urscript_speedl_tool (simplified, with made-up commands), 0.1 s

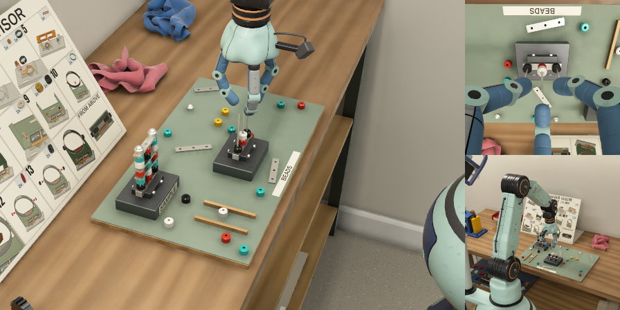R 49 670 994, 1 100 0, -77 0 -64, 27, tips 0 -21 146, 18 11 146, -19 11 147. Base. Camera 815, 2 62 78, 100 -4 0

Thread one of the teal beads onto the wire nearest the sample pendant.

speedl(in_tool([0.149, 0.057, -0.065, -0.02, -0.03, 0.07]), a=5)
rq_move(207)
set_thumb([0.000, 0.000, 0.000])
set_index([0.000, 0.000, 0.000])
set_middle([0.000, 0.000, 0.000])
set_base([0.000, 0.000, 0.00])
